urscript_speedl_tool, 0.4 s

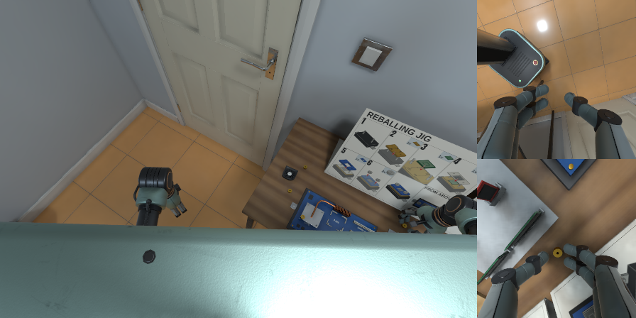R 623 841 136, 0 100 0, -25 0 97, 22, tips 0 -20 145, 12 19 147, -12 19 147. L -225 790 200, -3 100 -3, -62 1 78, 24, tips 0 21 145, 12 -20 147, -12 -20 146. Base. Camera 872, 0 90 44, 100 0 0

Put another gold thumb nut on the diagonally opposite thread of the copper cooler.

speedl(in_tool([0.001, 0.000, 0.030, 0.00, 0.02, 0.00]), a=5) # right
rq_move(212) # right
set_thumb([0.000, 0.000, 0.000]) # right
set_index([0.000, 0.000, 0.000]) # right
set_middle([0.000, 0.000, 0.000]) # right
speedl(in_tool([0.000, 0.000, 0.000, 0.00, 0.00, 0.00]), a=5) # left
rq_move(207) # left
set_thumb([0.000, 0.000, 0.000]) # left
set_index([0.000, 0.000, 0.000]) # left
set_middle([0.000, 0.000, 0.000]) # left
set_base([0.000, 0.000, 0.000])
